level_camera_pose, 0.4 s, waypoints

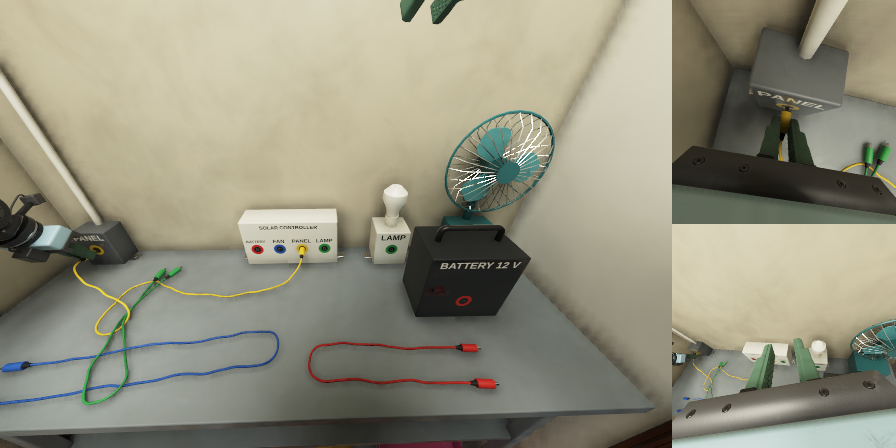R 95 -65 321, -27 51 81, 95 0 31, 28. L -640 377 436, 0 86 50, 100 -1 3, 12. Base. Camera 1291, 0 54 84, 100 0 0
R524484330473551581595500531028 L340594359500586550600499503012 B500500500

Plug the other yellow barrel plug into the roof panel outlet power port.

L340594363500586550600499503000
